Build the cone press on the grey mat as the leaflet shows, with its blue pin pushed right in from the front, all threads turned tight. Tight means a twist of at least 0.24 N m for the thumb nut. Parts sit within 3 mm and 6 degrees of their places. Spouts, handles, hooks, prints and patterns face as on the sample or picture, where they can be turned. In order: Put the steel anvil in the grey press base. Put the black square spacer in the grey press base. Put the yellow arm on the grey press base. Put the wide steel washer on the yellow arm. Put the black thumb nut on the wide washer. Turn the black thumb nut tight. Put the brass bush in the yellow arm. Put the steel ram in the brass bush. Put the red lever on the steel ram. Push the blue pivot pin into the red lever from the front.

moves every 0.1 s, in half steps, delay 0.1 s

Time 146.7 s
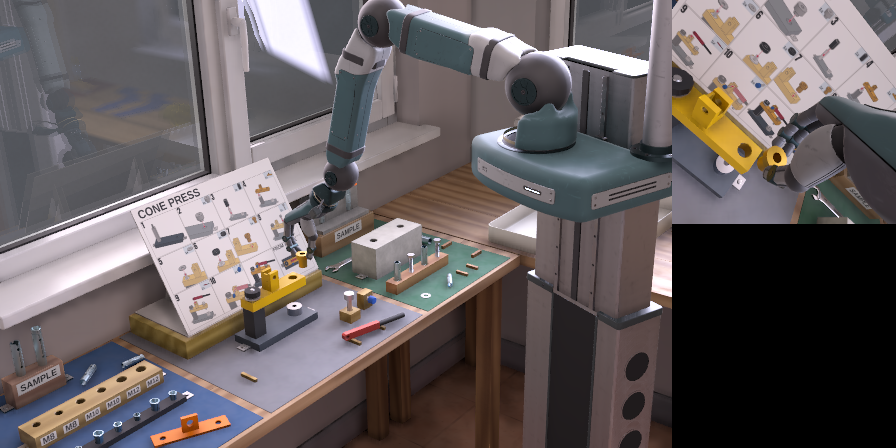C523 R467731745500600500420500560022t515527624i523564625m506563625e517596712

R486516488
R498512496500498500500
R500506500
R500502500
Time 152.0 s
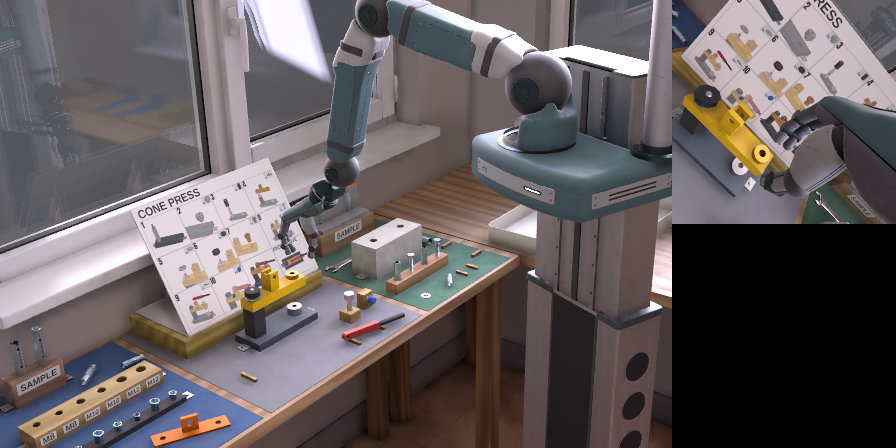C523 R470726739500600500418500557041t515519624i524575626m507575626e518589709

hold
hold
B504500500
B516500500
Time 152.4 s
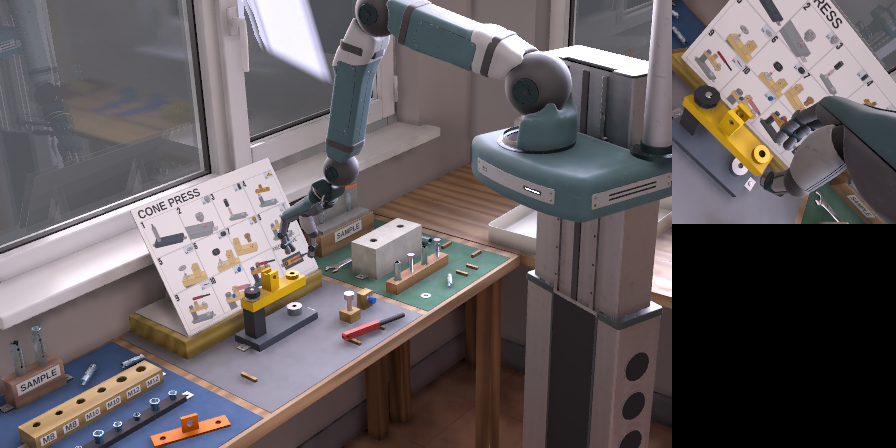C523 R469725738500600500418500557041t515519624i524575626m507575626e518589709

B532500500
B545500500
B551500500
B549500500
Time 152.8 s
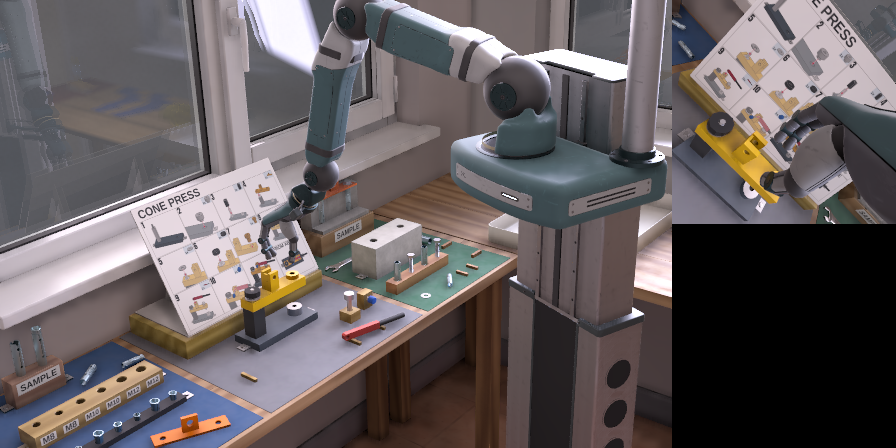C523 R456726731500600500418500557041t515519624i524575626m507575626e507589703

B540500500
B525500500
hold
hold
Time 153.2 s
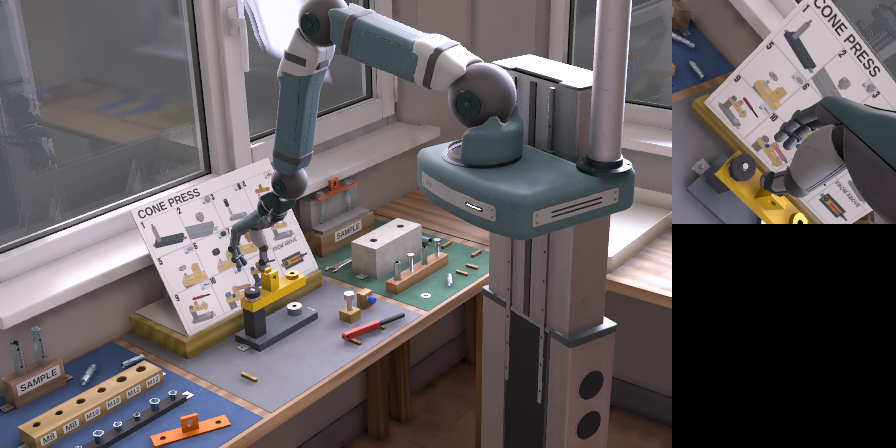C523 R443726724500600500418500557041t515519624i524575626m507575626e492589695

hold
hold
hold
hold
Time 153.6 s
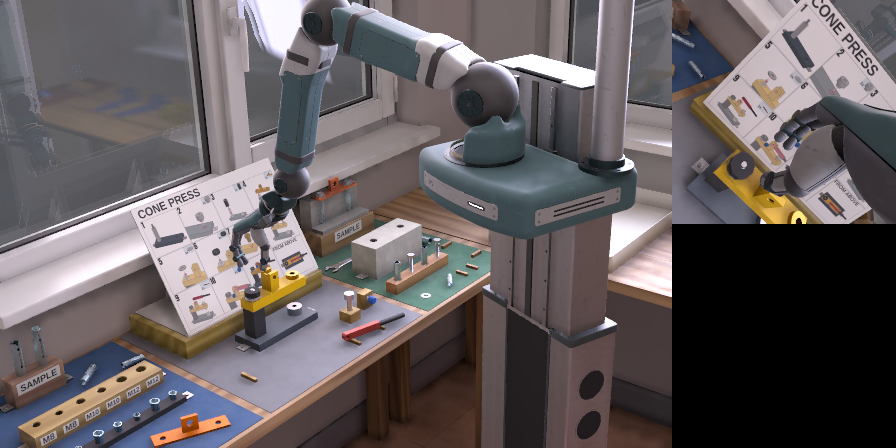C523 R444726724500600500418500557041t515519624i524575626m507575626e492589695

hold
hold
hold
R502490501
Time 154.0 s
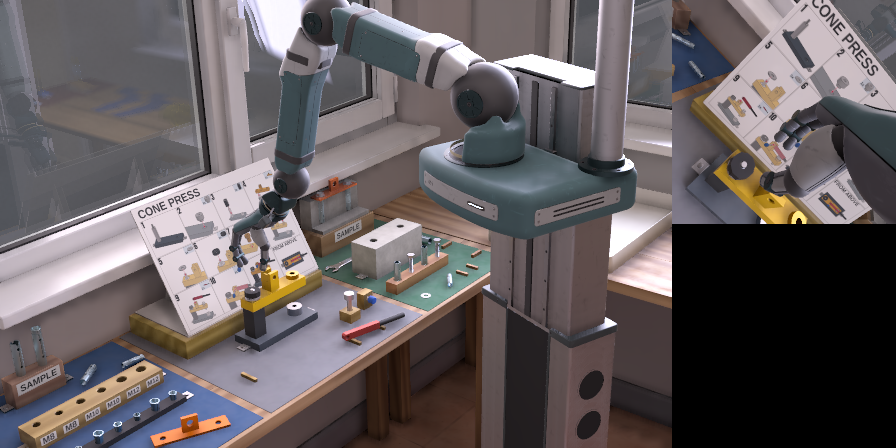C523 R444726724500600500418500557041t515519624i524575626m507575626e492589695

R510480503500502500500
R534482510500506500500
R557492517500510500500
R575510522500514500500
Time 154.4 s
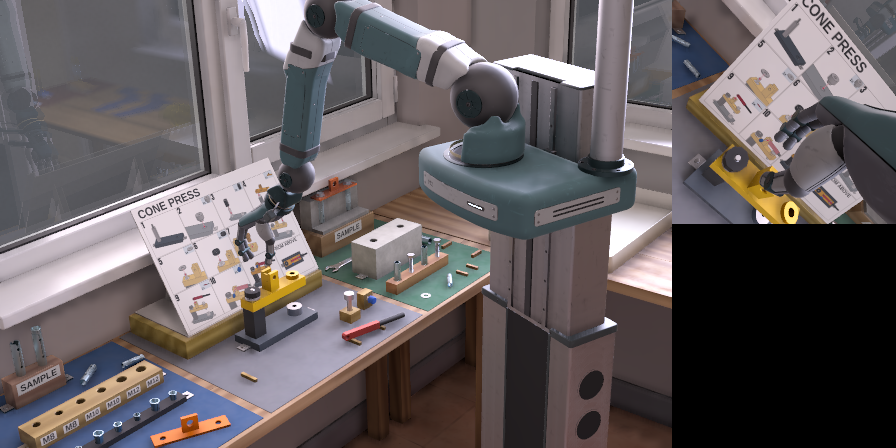C523 R451722726500600500420500561041t515519624i524575626m507575626e495585697

R584528527500516500500
R585538528500516500500
R585540528500518500500
R588540527500518500500
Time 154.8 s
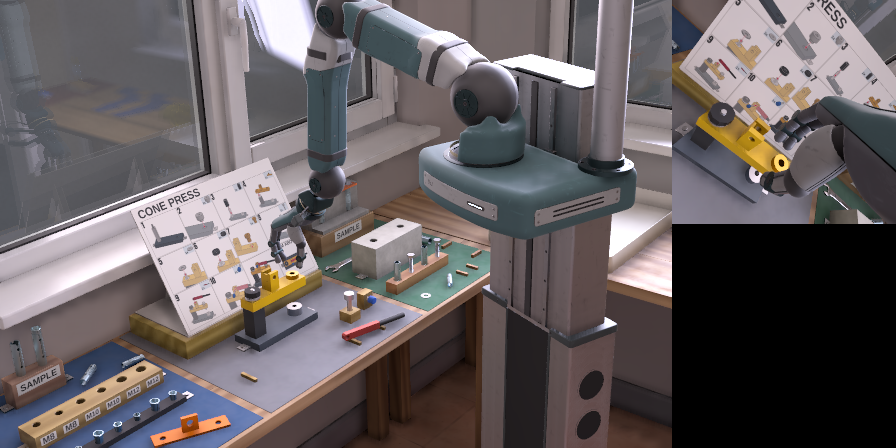C523 R466728731500600500428500569041t515519624i524575626m507575626e499588703

R588540527500518500500
R587542529500520500500
R584544527498520499500
R574546524501518498500
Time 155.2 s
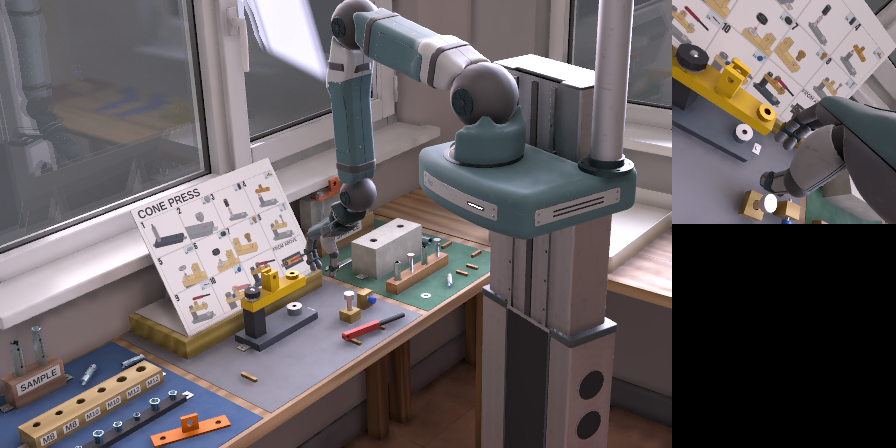C523 R485738737500600500439500579041t515519624i524575626m507575626e506596713

R561546519501514498500
R539538513501508498500
R519526506500504500500
R507512504
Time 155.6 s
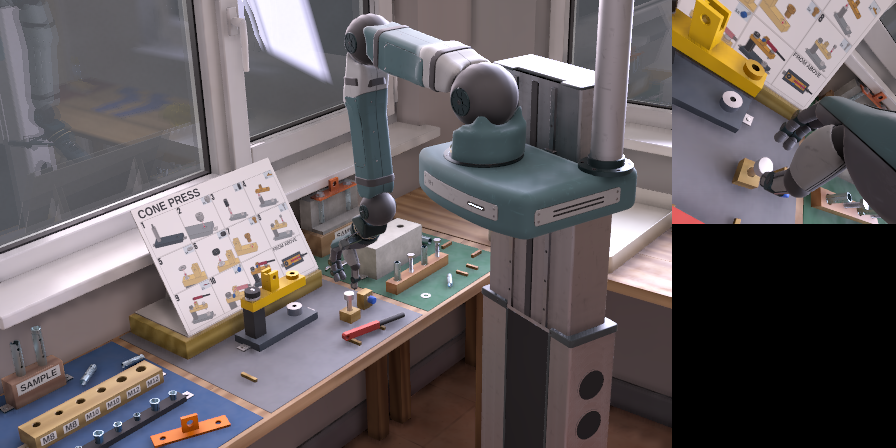C523 R496747740500600500446500584041t515519624i524575626m507575626e513606720

R503504502
R502500501
R500500500500500500500
hold
R500506500
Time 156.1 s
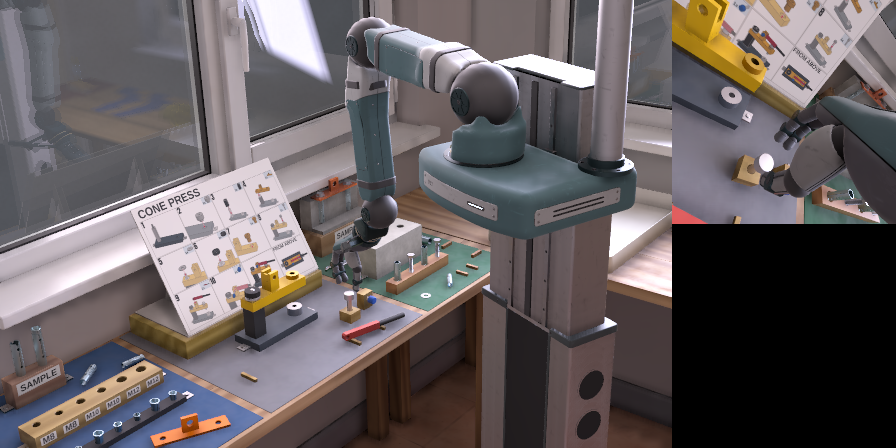C523 R496748740500600500446500584041t515519624i524575626m507575626e513607720

R500514500
R502524501
R500530500
R500524500
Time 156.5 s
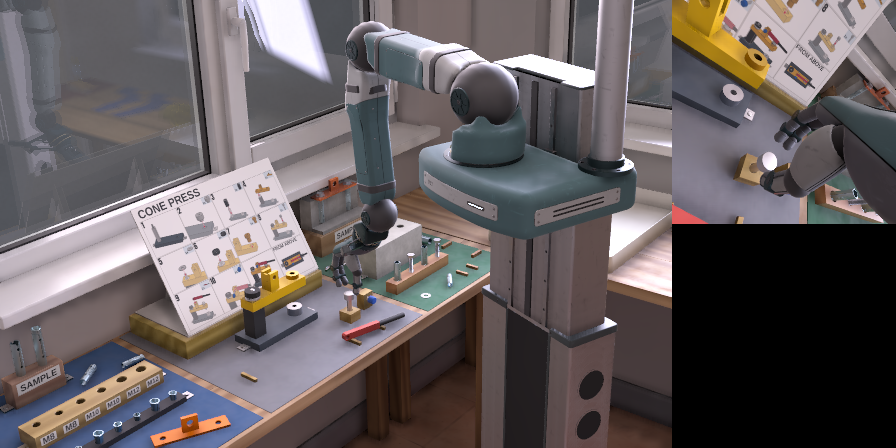C523 R496751740500600500446500584041t515519624i524575626m507575626e513611721

R500516500
R500508500
hold
hold
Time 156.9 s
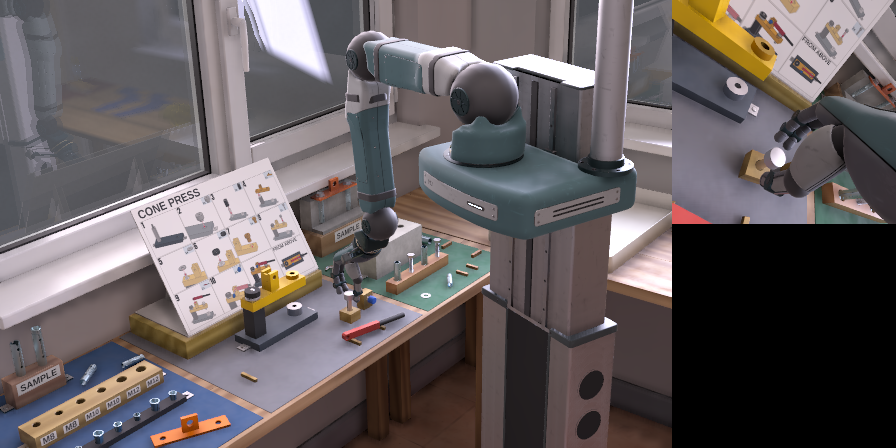C523 R496755740500600500446500584041t515519624i524575626m507575626e513614721

Rt500505500i500493500m500494500
hold
Ri500493500m500494500
Rt500504500i500493500m500494500
Rt500504500i500493500m500494500
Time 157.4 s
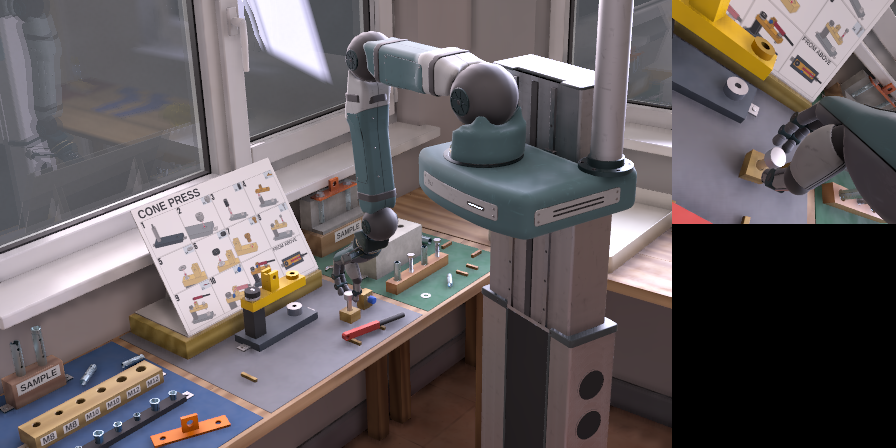C523 R496754740500600500446500584029t515523624i524567626m507568626e513614721

Rt500504500i500493500m500494500
Rt500504500i500493499m500494499
Rt500505500m500494500
Rt501500500i499499499m500494500
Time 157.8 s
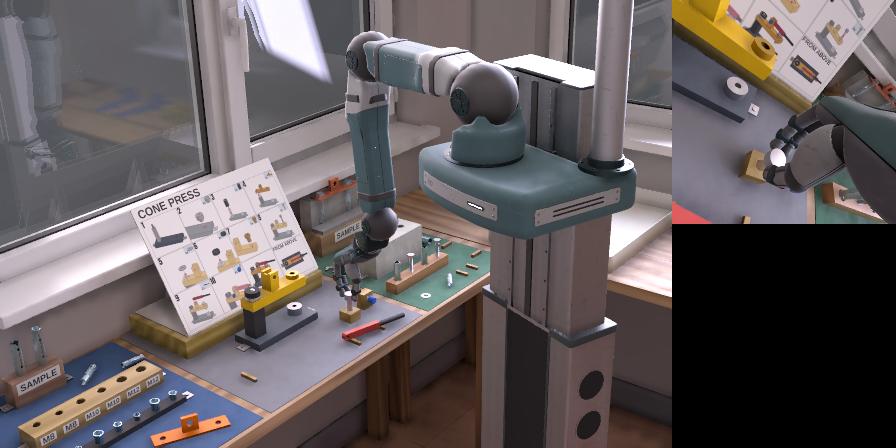C523 R496754740500600500446500584019t515526625i525560626m507561625e513614721

Rt501505499i499497499m499499499
Rt501509498i499495499m499498498
hold
R500498500t500510498i499494499m500497499
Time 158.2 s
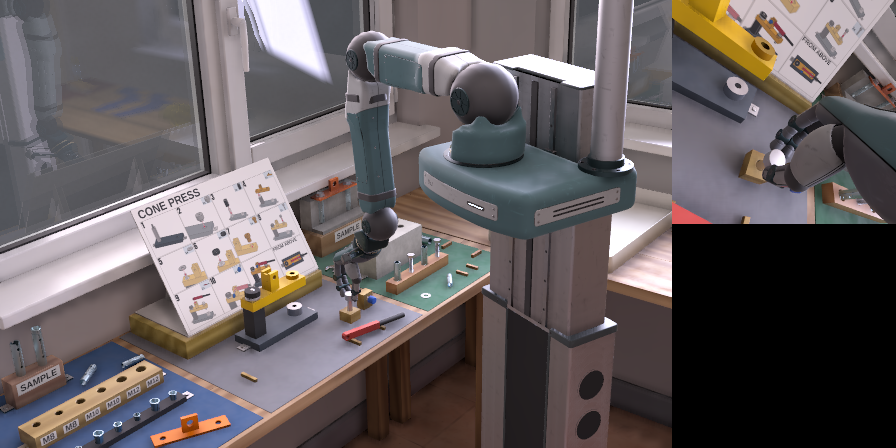C523 R496754740500600500446500584017t515527625i524559626m506560625e513614721

R500488500
R500476500i499494498
R500464500
R493452501m500496498
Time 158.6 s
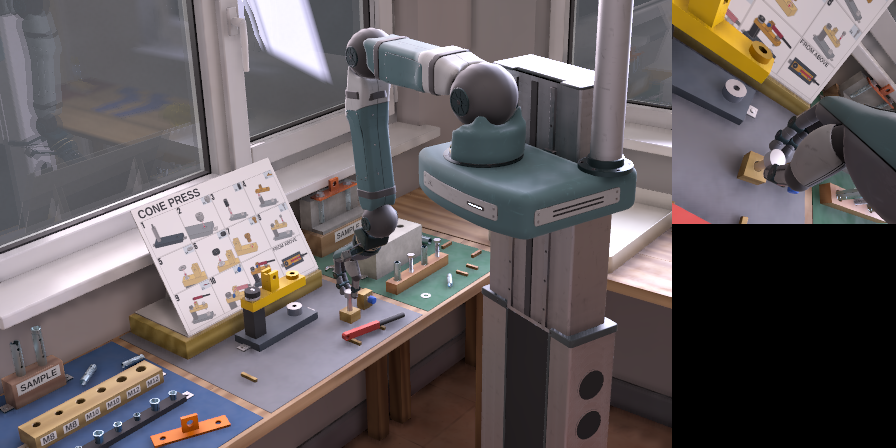C523 R496751740500600500446500584017t514528625i524559626m506560626e513609721

R473440503500494500500t502511497i498494498m500495498
R453430506500490500500t502512497i498493498
R437426506498488499500
R426424504498486499500
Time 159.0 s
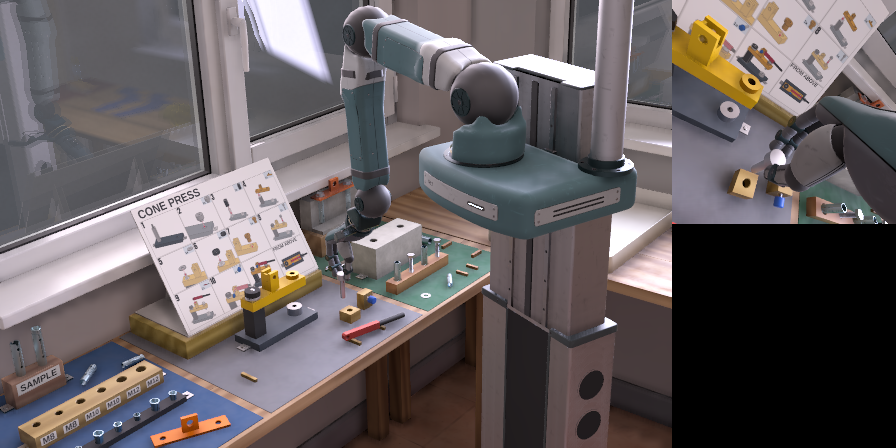C523 R491740741500600500443500582016t514528624i524559626m507560625e511599718

R421424506500486500500
R419430505500486500500
R419450505498488499500
R426474504498490499500
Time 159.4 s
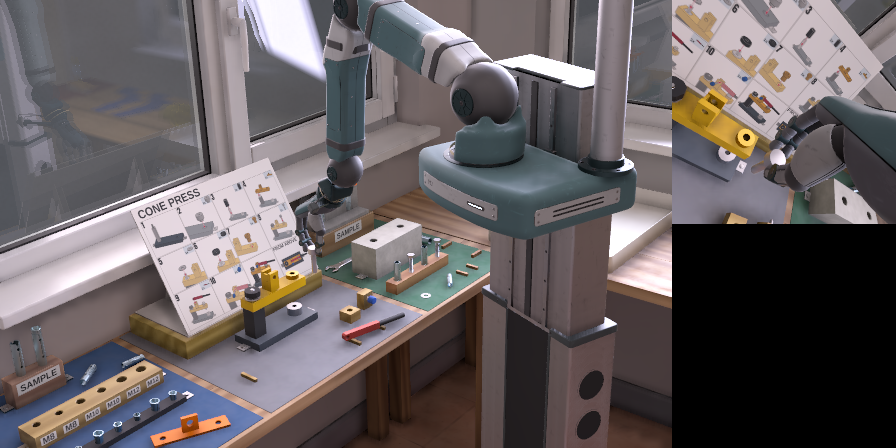C523 R474724742501600500435501576016t514528624i524559626m507560625e507585709

R452500503500494500500
R482518499
R497516498
R498508499
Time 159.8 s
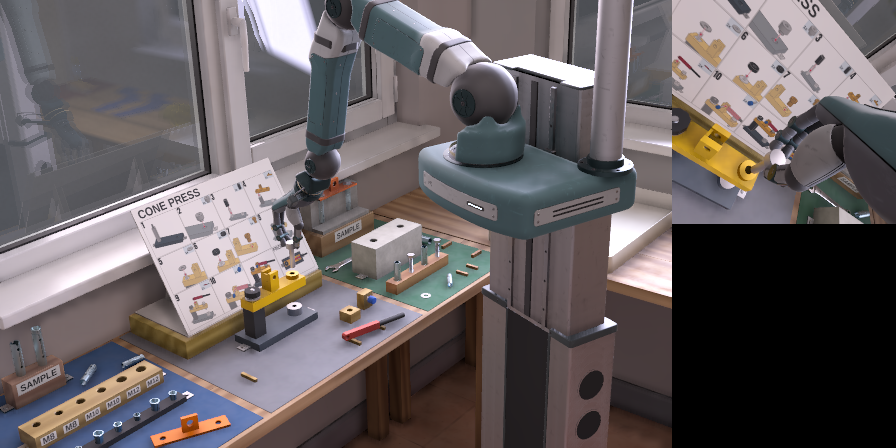C523 R464723743501600499431502572016t514528624i524559626m507560625e504586706

hold
hold
hold
R500502500497504501500
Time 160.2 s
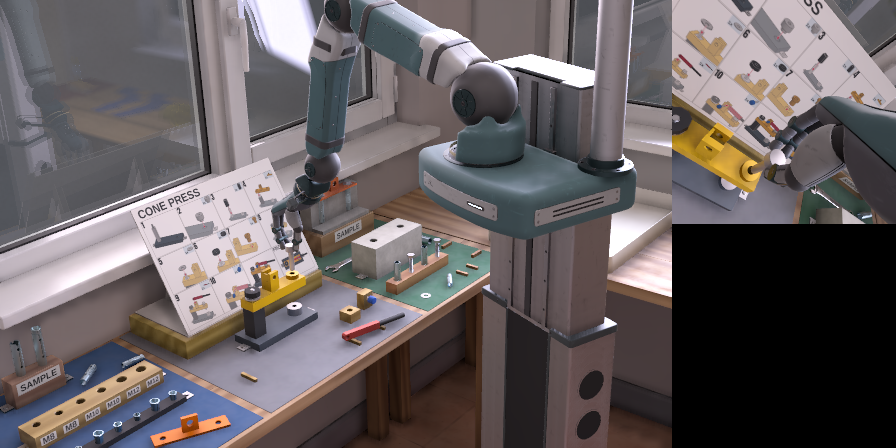C523 R464723743501600499431501572016t514528624i524559626m507560625e503586707

R499504502496506502500
R499504502497504501500
R499506502
R500510500
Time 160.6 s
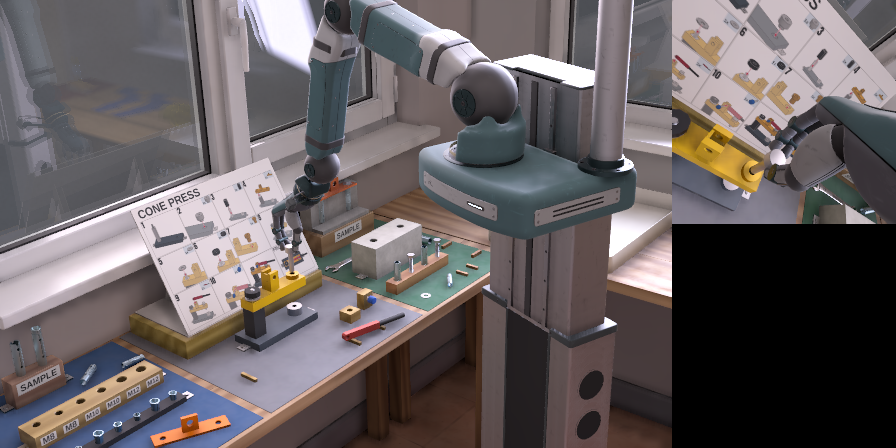C523 R463725743500600497433503574016t514528624i524559626m507560625e503587707

R501512498
R500510500
R500504500
hold
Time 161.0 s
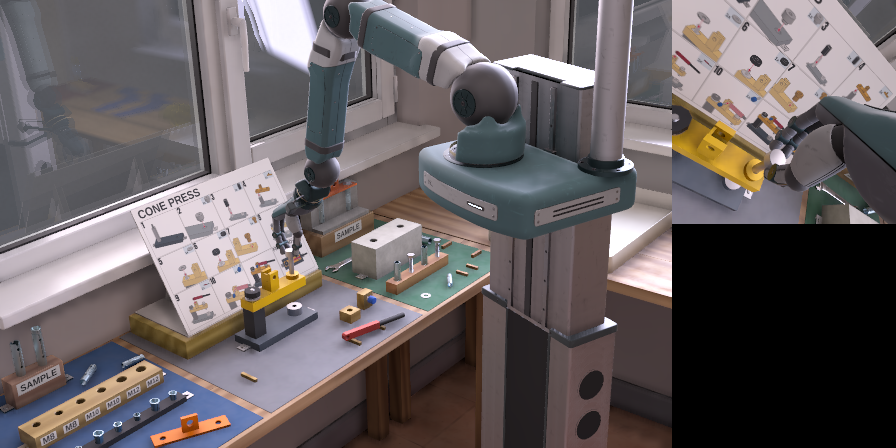C523 R463727743500600497433503574016t514528624i524559626m507560625e503589707

R500500500
hold
hold
R500508500
R502520501
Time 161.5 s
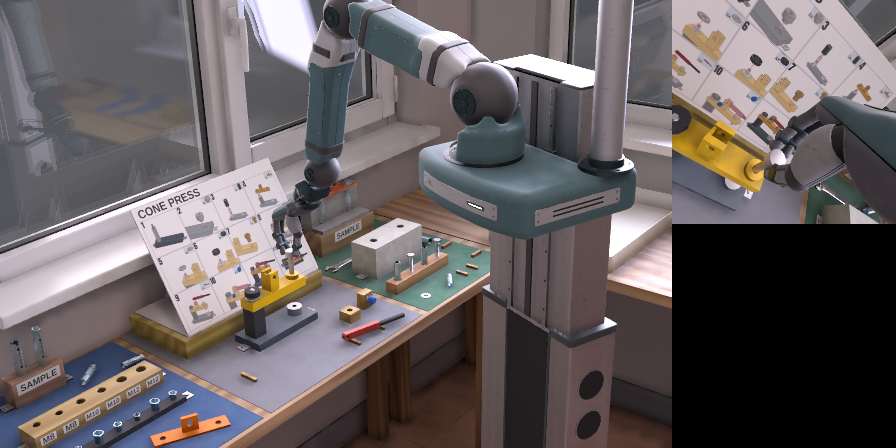C523 R463727743500600497433503574016t514528624i524559626m507560625e503589707

R502536501
R500546500498502499500
R501542498
R501528498
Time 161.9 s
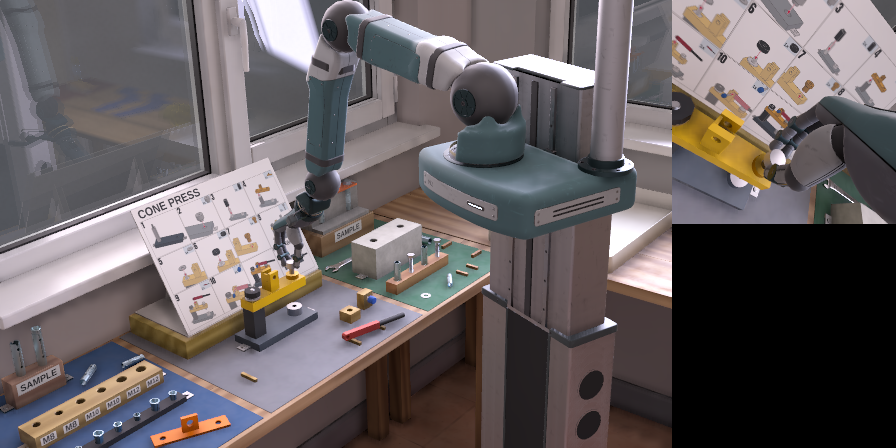C523 R464735743501600496434504575016t514528624i524559626m507560625e502596709

R500512500
hold
hold
R500500500t502509498i499494498m500496498
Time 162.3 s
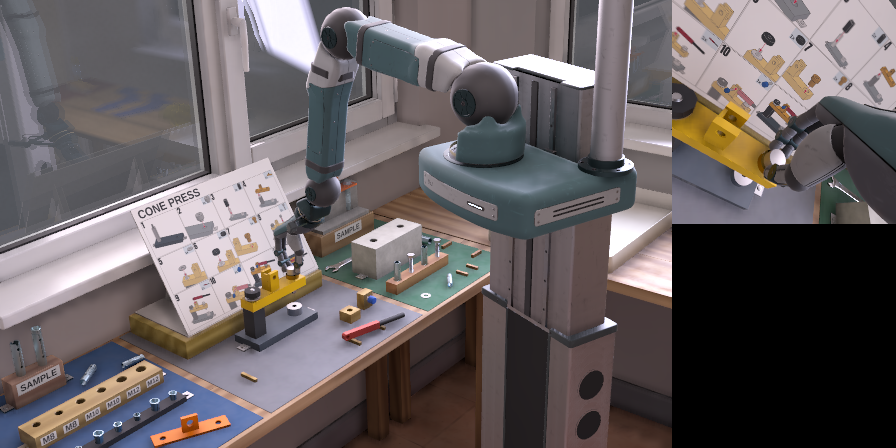C523 R464738743501600496434503575016t514528624i524559626m507560625e501599709

Rt501503499i500498499m500499499
R500498500t500499500i500501500m500501500
Rt500497500i500503500m500503500
Rt500495500i500505500m500505500
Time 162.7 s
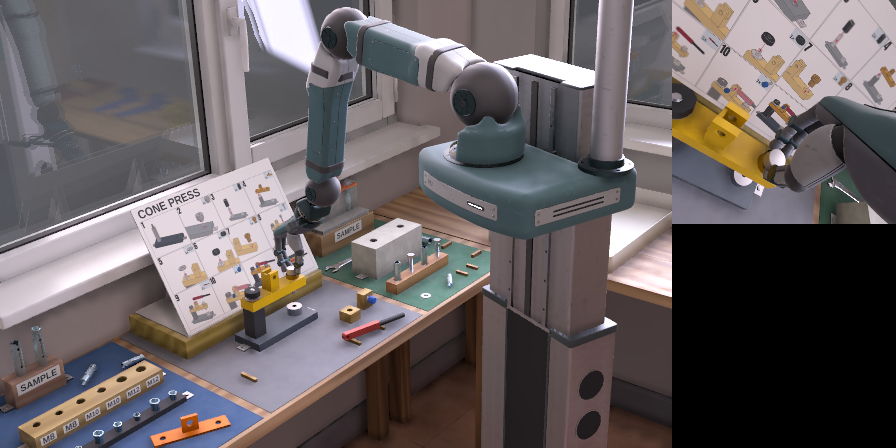C523 R464738743501600496434503575020t514526625i524561626m507562625e501599710

Rt500490500i499515499m500512500
Rt500495500i499511499m500510500
Rt501499500
Rt501502500i500501500m500501500
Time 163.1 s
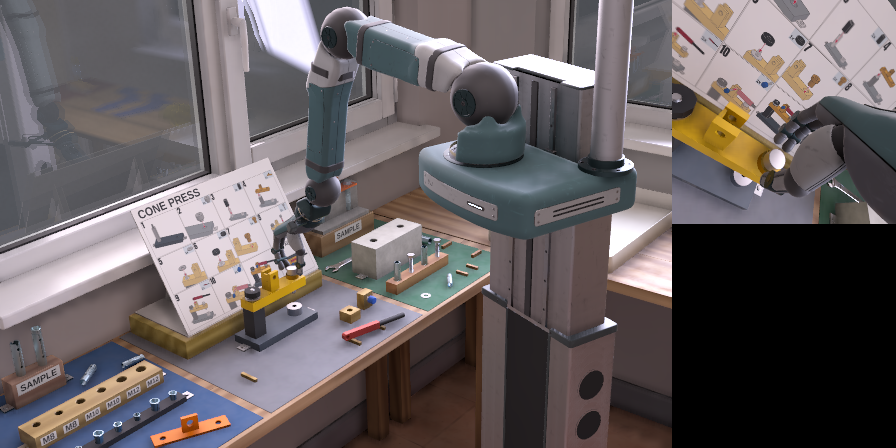C523 R464738743501600496434503575037t515520625i524573625m507573625e501599710

hold
Rt500501500
hold
R500498500
R500490500
R501478498
R510460494
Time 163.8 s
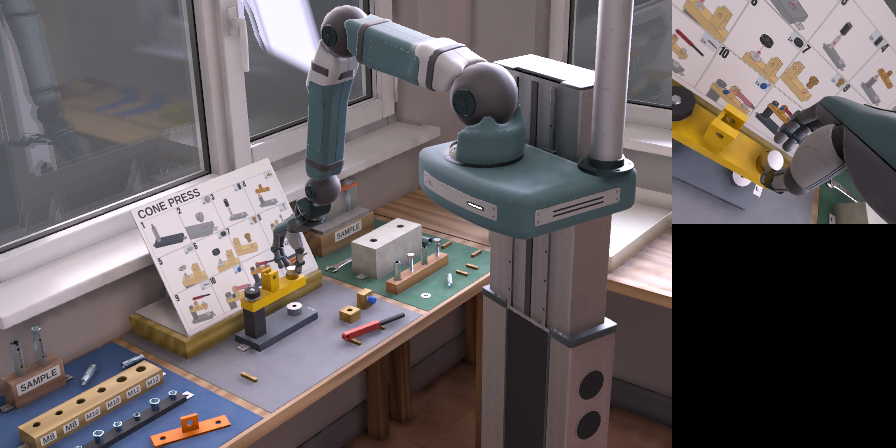C523 R463736743500600496434503575036t515521625i524573625m507572625e501598709

R522452490500502500500
R547474478502504501500
R572508467502506501500
R581538463500506500500
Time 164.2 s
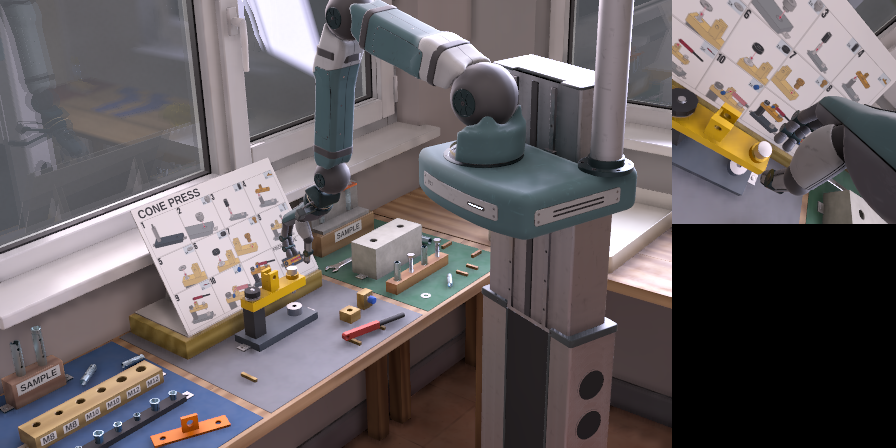C523 R473730739500600497436502577036t515521625i524573625m507572625e505590710

R579554462501506498500
R578558464502508501500
R578558464502508501500
R577558466503508499500
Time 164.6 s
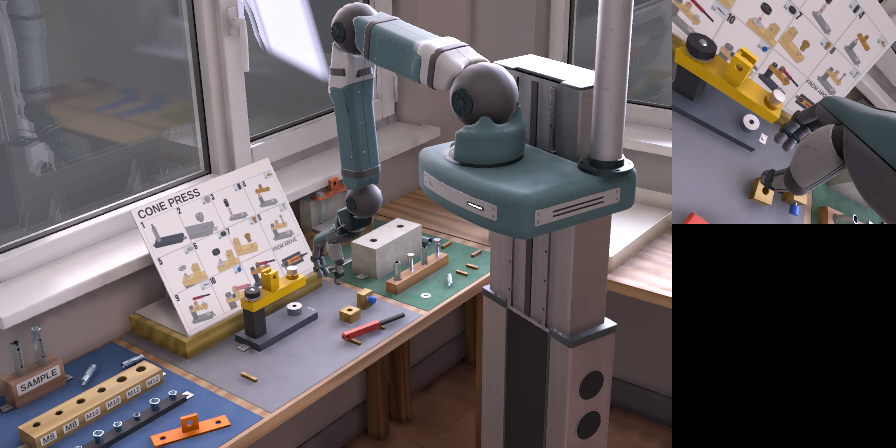C523 R488741732499600498440501580036t515521625i524573625m507572625e506598714

R574560466503510499500
R568558470500510500500
R556554474500508500500
R537542484500506500500
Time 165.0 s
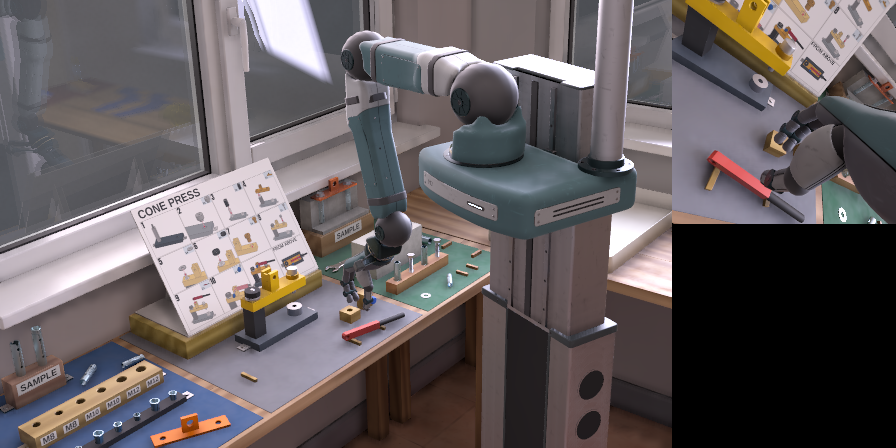C523 R503753724500600499445501584036t515521625i524573625m507572625e510613719

R520530493
R508514498
R503504499
hold
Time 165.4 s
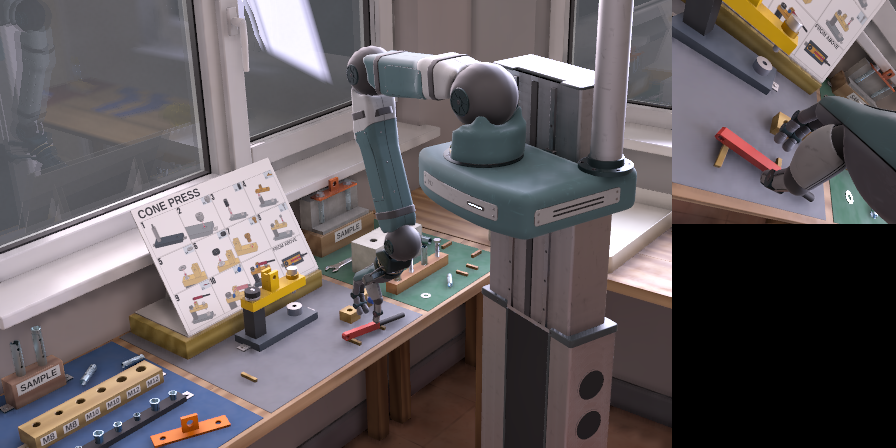C523 R507759723500600499447500585036t515521625i524573625m507572625e513621721

hold
R499506502500500500500t500501500i500499500
R499514502t500505499i500498499m499498499
R500524500t500503500i500497500m500497500
R498530499t500504500i500499500m500498500
